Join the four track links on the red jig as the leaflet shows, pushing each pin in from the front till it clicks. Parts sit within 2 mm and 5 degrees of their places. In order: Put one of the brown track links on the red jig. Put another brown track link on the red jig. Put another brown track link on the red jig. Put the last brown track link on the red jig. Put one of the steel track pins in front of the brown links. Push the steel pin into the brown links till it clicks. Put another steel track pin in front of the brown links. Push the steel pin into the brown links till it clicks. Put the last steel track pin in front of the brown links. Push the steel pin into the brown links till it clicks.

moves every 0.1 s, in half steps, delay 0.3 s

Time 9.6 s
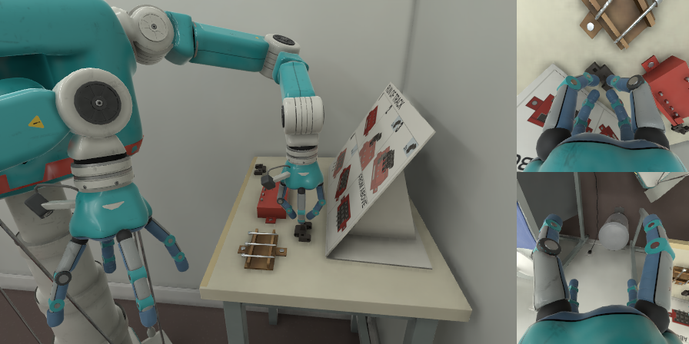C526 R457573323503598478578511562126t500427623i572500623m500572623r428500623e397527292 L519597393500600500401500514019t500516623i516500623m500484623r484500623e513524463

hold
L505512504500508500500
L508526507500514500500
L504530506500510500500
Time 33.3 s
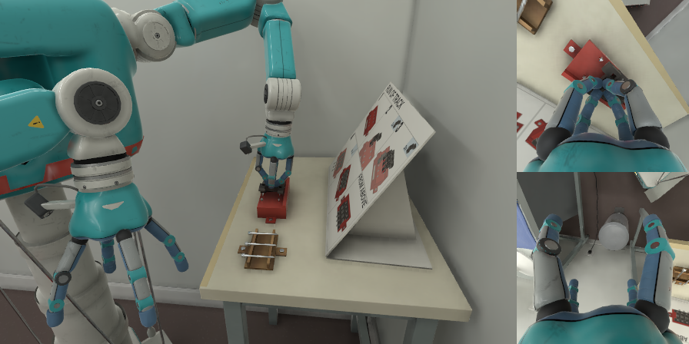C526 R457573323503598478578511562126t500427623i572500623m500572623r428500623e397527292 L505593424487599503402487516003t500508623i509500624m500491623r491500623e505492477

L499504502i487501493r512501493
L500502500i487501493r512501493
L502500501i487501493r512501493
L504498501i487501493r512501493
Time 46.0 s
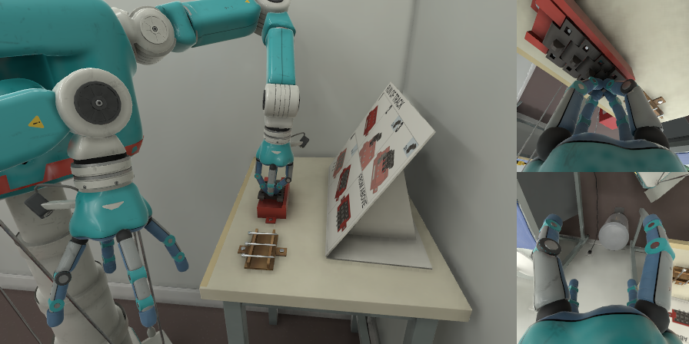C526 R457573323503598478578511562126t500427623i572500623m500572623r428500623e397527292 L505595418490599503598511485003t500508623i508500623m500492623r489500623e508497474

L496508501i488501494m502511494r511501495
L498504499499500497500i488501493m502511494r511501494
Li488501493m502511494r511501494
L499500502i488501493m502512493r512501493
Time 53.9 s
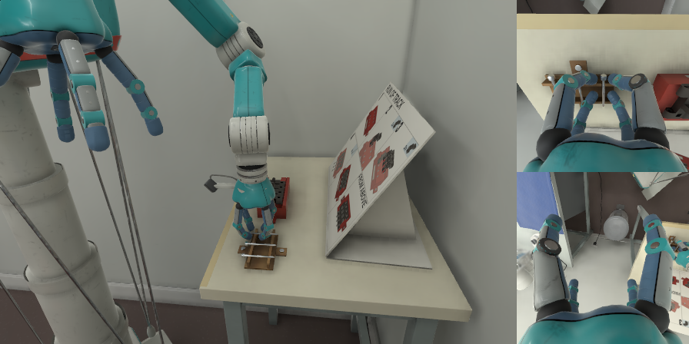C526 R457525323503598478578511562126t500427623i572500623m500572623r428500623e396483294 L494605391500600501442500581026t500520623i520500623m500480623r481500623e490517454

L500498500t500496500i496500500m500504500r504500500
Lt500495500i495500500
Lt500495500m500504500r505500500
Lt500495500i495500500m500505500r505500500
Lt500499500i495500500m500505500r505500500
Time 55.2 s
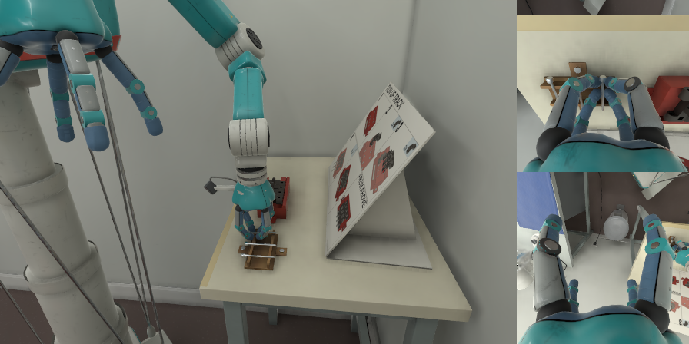C526 R457525323503598478578511562126t500427623i572500623m500572623r428500623e396483294 L494605391500600500442500581010t500512623i513500623m500489621r489500622e490518454

hold
L502492501
L502488501
L499482502
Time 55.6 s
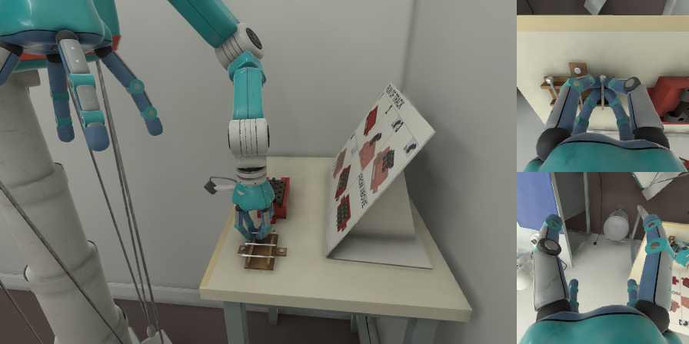C526 R457525323503598478578511562126t500427623i572500623m500572623r428500623e396483294 L494605391500600500442500581010t500512623i512500623m500489622r489500622e490518454

L496478505i499499499m500502499r502499499
L483478520i498500500m500501500r501500500
L467480535
L452486555
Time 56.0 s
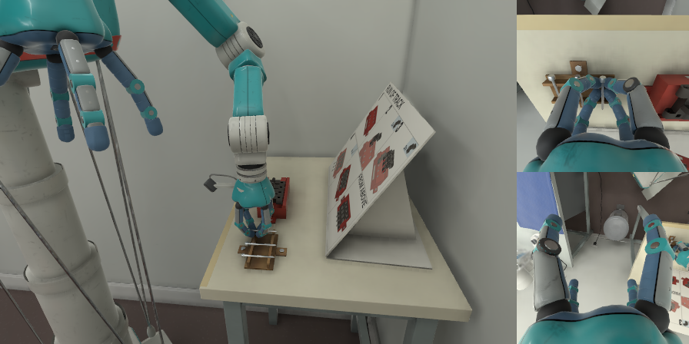C526 R457525323503598478578511562126t500427623i572500623m500572623r428500623e396483294 L494603391501600500442500581008t500511622i511500622m500489622r490500622e490516456

L444494572r502500499
L454500586i499500499
L472500594
L492498599
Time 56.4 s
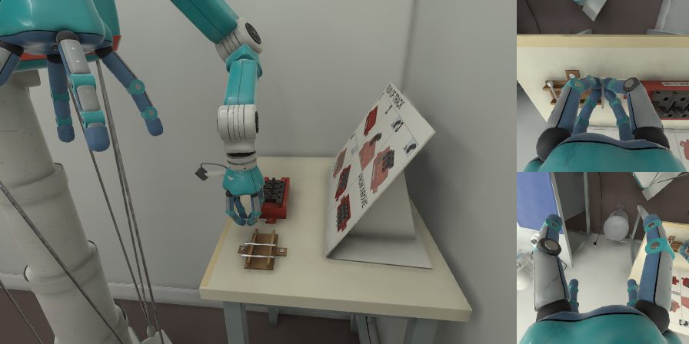C526 R457525323503598478578511562126t500427623i572500623m500572623r428500623e396483294 L486600400501600500442501581008t500511622i510500623m500489622r489500622e487514467

L506498599
L515498592
L516498584
L513498561
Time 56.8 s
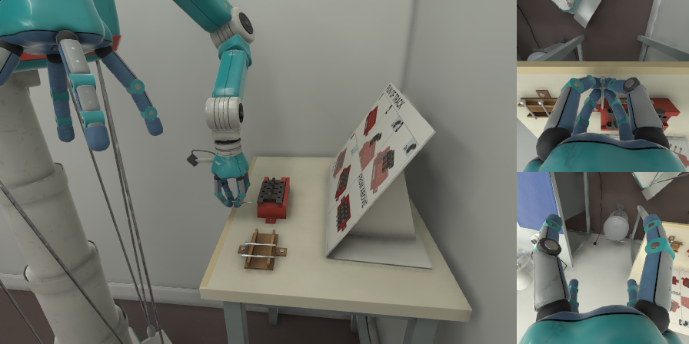C526 R457525323503598478578511562126t500427623i572500623m500572623r428500623e396483294 L481600421501600500442501581008t500511622i511500622m500489622r490500622e484504482

L509498537e507476511
L503498516
L501498504m500502499
hold
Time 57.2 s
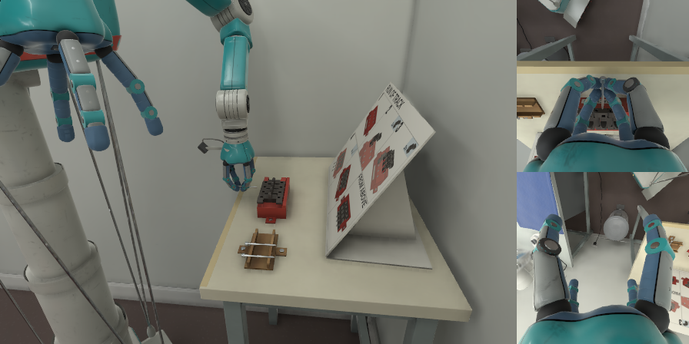C526 R457525323503598478578511562126t500427623i572500623m500572623r428500623e396483294 L485600436500600500442501581008t500511622i511500622m500489622r490500622e485495488

hold
hold
hold
hold
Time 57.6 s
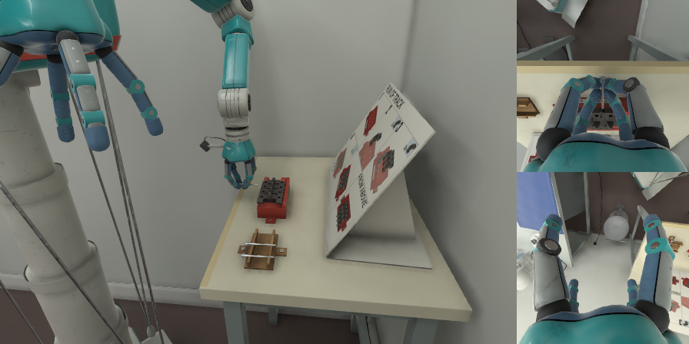C526 R457525323503598478578511562126t500427623i572500623m500572623r428500623e396483294 L485600438500600500442500581008t500511622i511500622m500489622r490500622e485494488

Lm499501499
Lm499501499
L502500501501500496500m499501499
L506500502500500494500m499501500
L506502502m499501500
L506502500501500498500m499501500
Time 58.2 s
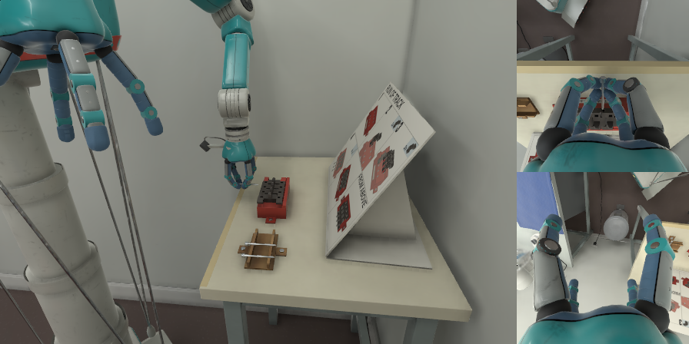C526 R457525323503598478578511562126t500427623i572500623m500572623r428500623e396483294 L485600438502600500442501581008t500511622i511500622m500489622r490500622e485495488

L504502499m499501499
L504502499m499501499
L504500499m499501499
L504500499m499501500
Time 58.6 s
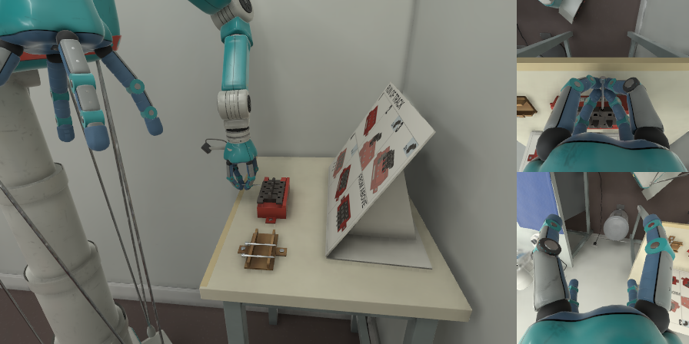C526 R457525323503598478578511562126t500427623i572500623m500572623r428500623e396483294 L487601438504600500442502581008t500511622i511500622m500489622r490500622e485495488

L506500500m499501500r502500499
L506498500m499501500
Lm499501499
Lm499501499
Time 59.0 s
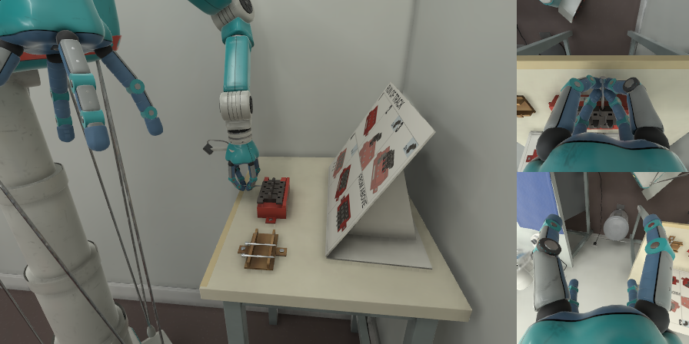C526 R457525323503598478578511562126t500427623i572500623m500572623r428500623e396483294 L488601438503600500442502581008t500511622i511500622m500489622r490500622e485496488

Lm499501499
Lm499501500
L500498500m499501500
L504498499m499501500
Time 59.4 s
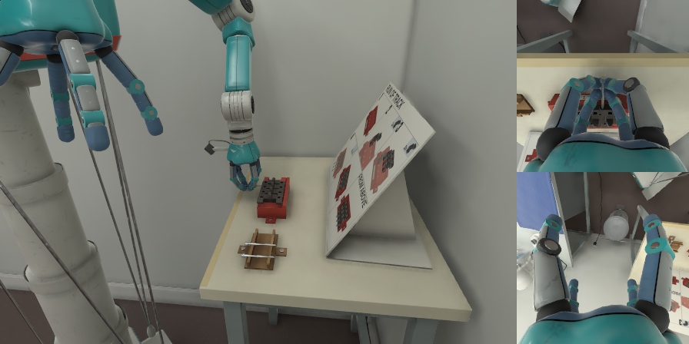C526 R457525323503598478578511562126t500427623i572500623m500572623r428500623e396483294 L488601438504600500442502581008t500511622i511500622m500489621r490500622e485495488

L509496499m499501499
L513496498m499501499
L516496497m499501499
L513498498m499501500
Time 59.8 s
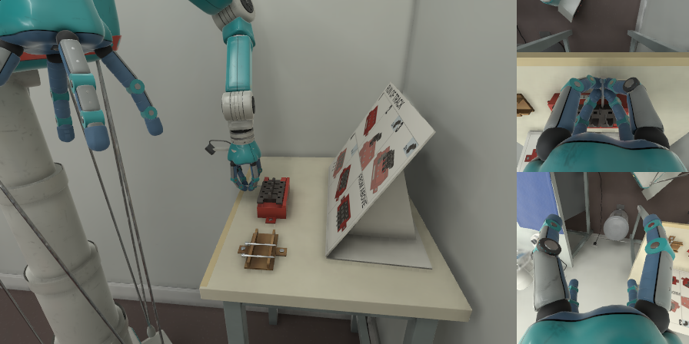C526 R457525323503598478578511562126t500427623i572500623m500572623r428500623e396483294 L489601437503600500442502581008t500511622i511500622m500489622r490500622e486495487

L509498499m499501500
Li499500500r501500500
L502496501t500501500i501500500m500499500r499500500
L502496501t500503500i503500500m500497500r498500500
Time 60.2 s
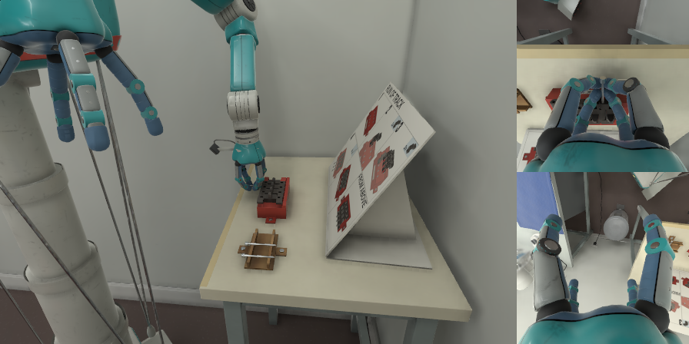C526 R457525323503598478578511562126t500427623i572500623m500572623r428500623e396483294 L492601437503600500442502581008t500510622i511500622m500489622r490500622e487495486

L502496501498498499500t500501500i501500500m500499500r499500500
L497496501496492494500t500501500i502500500m500498500r499500500
L493496502492482487500t500504500i504500500m500495500r495500500
L482494502484468478500t500513501i512500501m500486501r487500501
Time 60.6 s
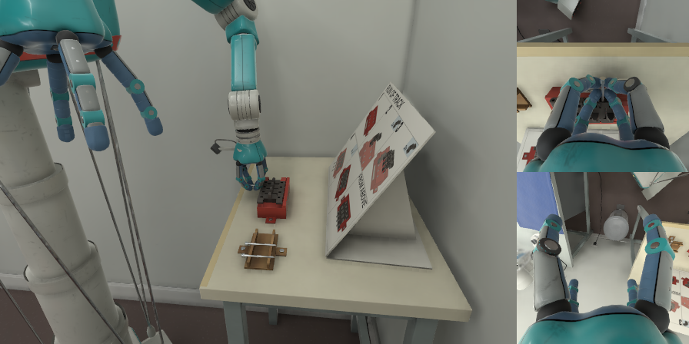C526 R457525323503598478578511562126t500427623i572500623m500572623r428500623e396483294 L493601437504600500441502581011t500512622i512500622m500488621r489500622e487495487

L476492502479454470500i512500501m500488501
L475490504474446464500i510500501r490500501
L479490506473442461500t500504500m500496501
L484490505475444462500m500498501
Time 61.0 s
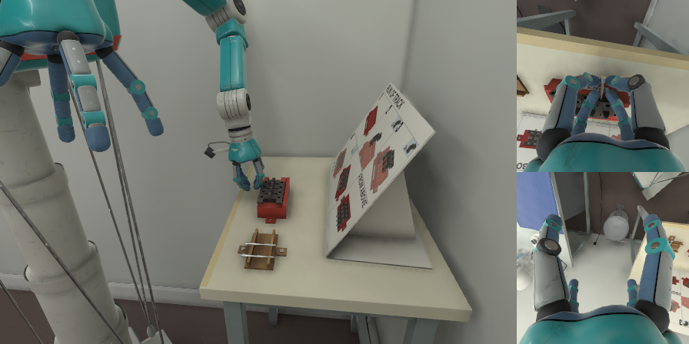C526 R457525323503598478578511562126t500427623i572500623m500572623r428500623e396483294 L490600437520598492426520564030t500522623i520500623m500479622r480500622e474498494

L490492503477452467500
L495494503483464475500r499500500
L497496501489476482500
L498496499495488490500
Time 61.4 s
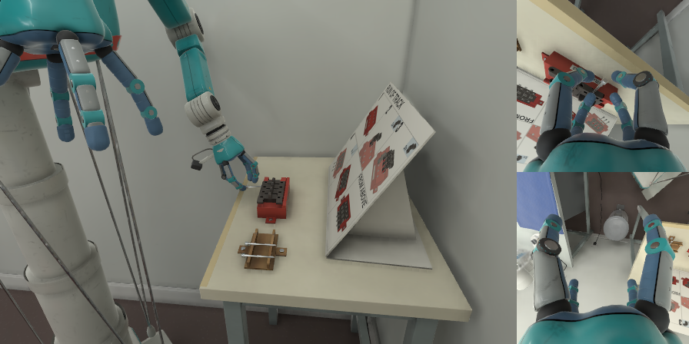C526 R457525323503598478578511562126t500427623i572500623m500572623r428500623e396483295 L487598437549587489417550526038t500526623i525500623m500475623r475500623e442507497

L497498501499496497500
hold
hold
hold
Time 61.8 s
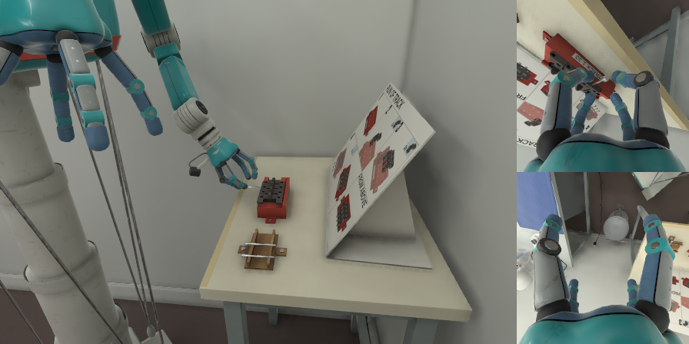C526 R457525323503598478578511562126t500427623i572500623m500572623r428500623e396483295 L487597438557582491419557514038t500526623i525500623m500474623r474500623e433509494

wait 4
L501498498
hold
hold
hold
L508498496
L516498491
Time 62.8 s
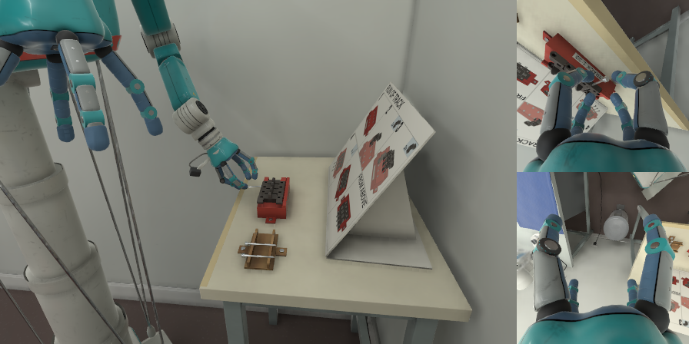C526 R457525323503598478578511562126t500427623i572500623m500572623r428500623e396483294 L487597437557582491419557514038t500526623i525500623m500474623r474500623e433510494

L517498493
L514498496
L511496498e517500499
L513494498
L515494501
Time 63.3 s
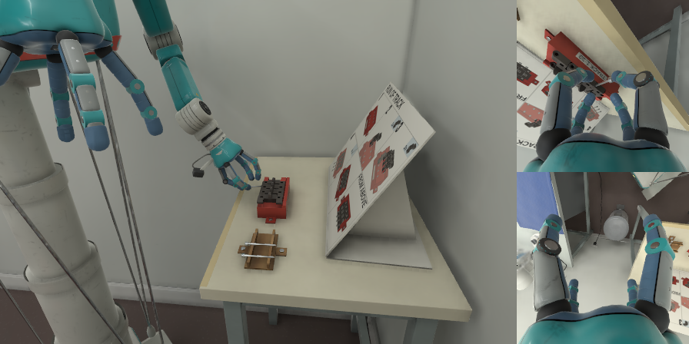C526 R457525323503598478578511562126t500427623i572500623m500572623r428500623e396483294 L490598436557582491419557514038t500526623i525500623m500474623r474500623e435511493

L517494499
L518494498t500496499
L518494498t500495499
L513496498t500494499
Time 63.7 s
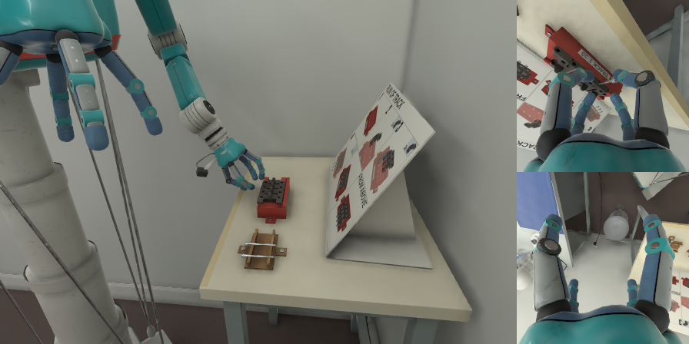C526 R457525323503598478578511562126t500427623i572500623m500572623r428500623e396483294 L492597436556582491419557514041t500529624i525500623m500474623r474500623e438510494

L515496499
L518496498t500491498
L520496498
L522498497t500489497
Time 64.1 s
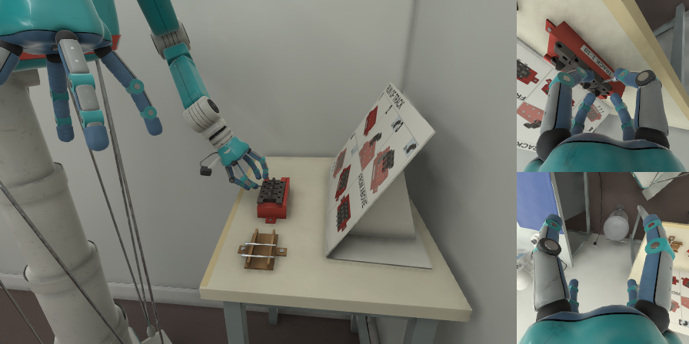C526 R457525323503598478578511562126t500427623i572500623m500572623r428500623e396483294 L494597436556582491419557514043t500531624i525500623m500474623r474500623e440510494

R502498501 L525500496t500488497
L525498496t500489497
L522496497t500489497
L520496496
